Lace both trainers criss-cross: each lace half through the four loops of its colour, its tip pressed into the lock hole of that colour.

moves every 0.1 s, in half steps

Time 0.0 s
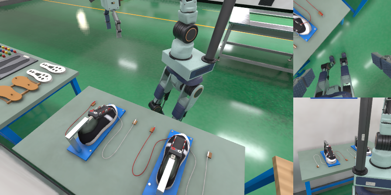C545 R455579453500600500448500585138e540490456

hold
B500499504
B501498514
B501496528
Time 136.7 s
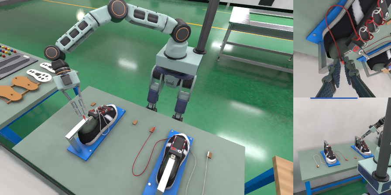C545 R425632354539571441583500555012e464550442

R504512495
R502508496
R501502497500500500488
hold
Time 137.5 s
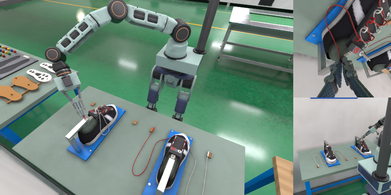C545 R425633354539571442583500555005e464550442

R500476510509502513500
R507472514521502530500
R516476516532504543500
R520478518540506550500
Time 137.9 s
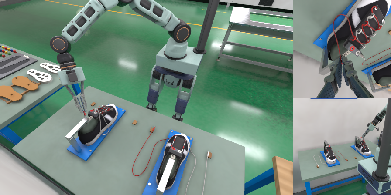C545 R427627357517587455584511554005e473532440

R518480519540508555500
R516486520540506555500e610414438
R516492520541506552500e609440429
R517498517540506550500e606462422
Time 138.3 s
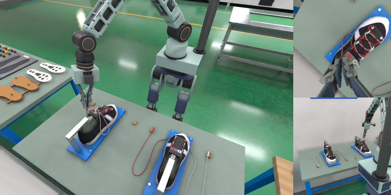C545 R431624361478596482578528556005e497512428

R519502514537506550500e606482414
R519506514536506548500
R518510512535508547500
R515510511534508545500
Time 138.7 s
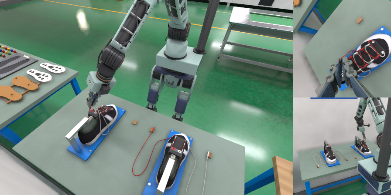C545 R435626364446584506569540561005e519511409

R514506510530506540500
R510504508521504530500
R502502503510502515500
hold
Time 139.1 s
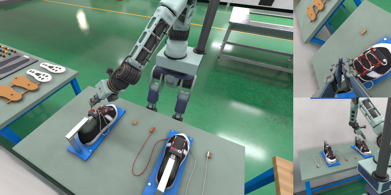C545 R437626365432572518563544564005e533518397

hold
hold
hold
hold
hold
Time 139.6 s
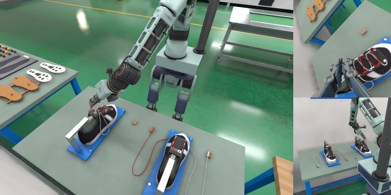C545 R437626365433572518563543564005e533518396

R499504496
R498508490
R496510491
R498510494
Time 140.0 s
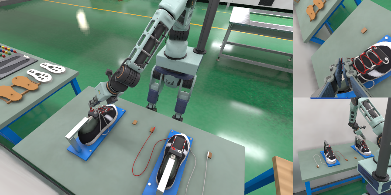C545 R436628364432571518563543564005e533520395

R498510497
R498512494
R497512492
hold
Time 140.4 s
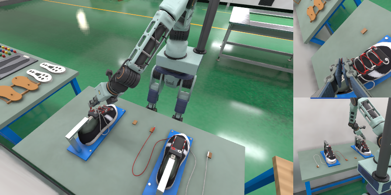C545 R436628364432571519563543564005e533521394

hold
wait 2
R501506494
R502500499
R503498498e495490511
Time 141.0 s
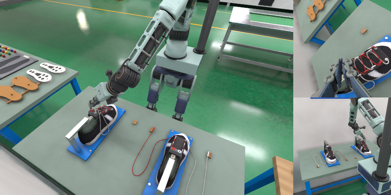C545 R436628364432571518563543564005e533520395

R503496498
R499500498
R498506497
R498508497
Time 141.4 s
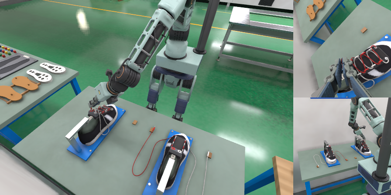C545 R436628363433572518563543564005e532520395

R499508496
hold
hold
hold
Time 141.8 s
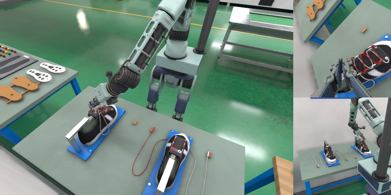C545 R436629363432571518563543564005e532521395

hold
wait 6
R498508497
R497510495
R497514492
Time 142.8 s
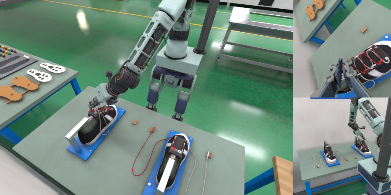C545 R436629363432571518563543564005e531521394

R496516491
R498518490
R496520488
hold
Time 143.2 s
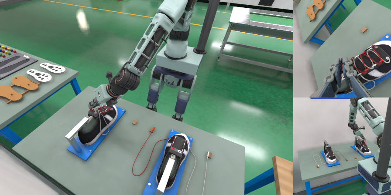C545 R436630363432571519563543564005e531523393

R498518490
hold
hold
R500508493
R502502496499498498510
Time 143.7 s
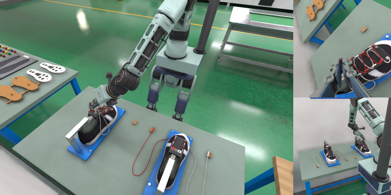C545 R436630363432571519563543564005e531523393

R502500496499498498506
hold
hold
R501498502
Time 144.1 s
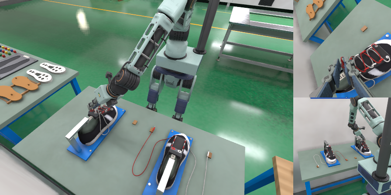C545 R436630362432571518563543564012e531522394

R506492501
R512482499
R514478500
R513478501498498497500
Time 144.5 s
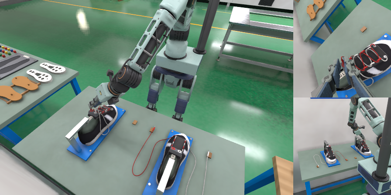C545 R438627362432572518563543565012e533520396

R504484509485490486500
R495490518475484474500
R492490523470480467500
R491488518467478467500e429446605
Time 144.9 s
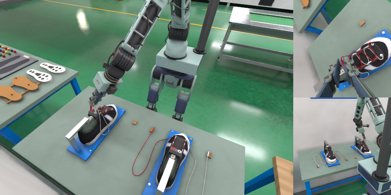C545 R438624365444583499563543565012e525508410

R490490514469480470500e429462601
R491494511472482473500e426478593
R493500507476484475500e426492586
R492502506476484475488e423504585
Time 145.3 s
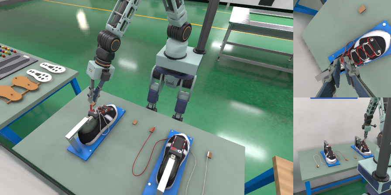C545 R436623368464590475563543565012e510503430

R492506503478484476500e420516585
R492506498481486479500e426522576
R495502496488492489500
R501502497495498496500
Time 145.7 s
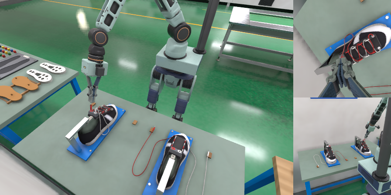C545 R435624368479590461563543565000e497506444

hold
hold
hold
hold
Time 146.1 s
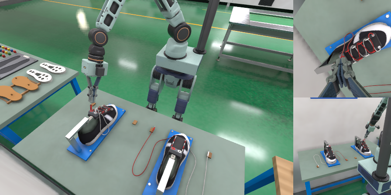C545 R435624368479589460563543565000e497506444

R499506498
R498510497
R498512494
R498512494
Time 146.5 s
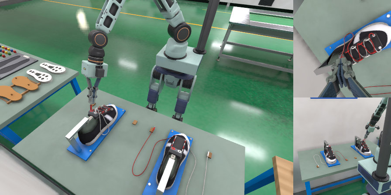C545 R435626367479589460563543565000e495507444

R498512494
R498512494
R498512494
R498512494
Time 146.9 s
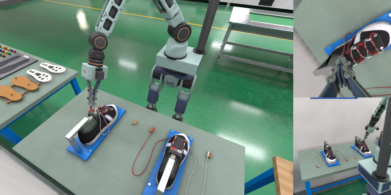C545 R434628366479589460563543565000e494508442

R497516492
R496520491
R495526489
R494530487
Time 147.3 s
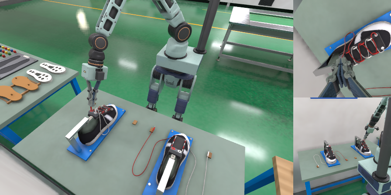C545 R434628366479589460563544564000e494509441

hold
hold
hold
R494534485
R493538483
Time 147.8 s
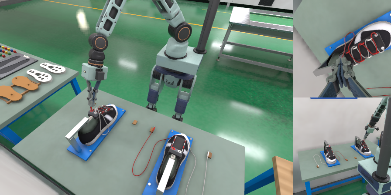C545 R434628366479589460562544564000e493509441

R492542481
R491546480
hold
hold
hold
